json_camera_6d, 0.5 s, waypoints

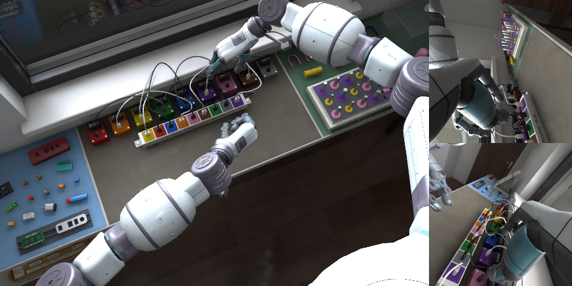R 31 -225 1317, -21 44 87, -90 26 -35, 50, tips 21 10 153, 21 106 155, 8 54 92. L 57 -58 1263, -22 -45 87, -89 45 2, 8, tips 21 -38 153, 24 -78 155, 8 -54 93. Base. Camera 1299, 0 -37 -93
{"right": {"position": [0.031, -0.225, 1.317], "rotation": [0.383, 0.858, -0.343, -0.901, 0.264, -0.346], "gripper": 0.050, "thumb": [0.021, 0.010, 0.153], "index": [0.021, 0.106, 0.155], "middle": [0.008, 0.054, 0.092]}, "left": {"position": [0.057, -0.058, 1.263], "rotation": [0.400, 0.767, 0.501, -0.891, 0.455, 0.016], "gripper": 0.008, "thumb": [0.021, -0.038, 0.153], "index": [0.024, -0.078, 0.155], "middle": [0.008, -0.054, 0.093]}, "base": [0.000, 0.000, 0.000]}

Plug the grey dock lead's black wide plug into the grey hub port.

{"right": {"position": [0.034, -0.235, 1.296], "rotation": [0.382, 0.859, -0.341, -0.923, 0.334, -0.193], "gripper": 0.050, "thumb": [0.021, 0.010, 0.153], "index": [0.022, 0.106, 0.155], "middle": [0.008, 0.055, 0.092]}, "left": {"position": [-0.023, 0.010, 1.206], "rotation": [0.442, 0.745, 0.500, -0.849, 0.528, -0.037], "gripper": 0.007, "thumb": [0.022, -0.038, 0.153], "index": [0.024, -0.078, 0.155], "middle": [0.008, -0.054, 0.093]}, "base": [0.000, 0.000, 0.000]}
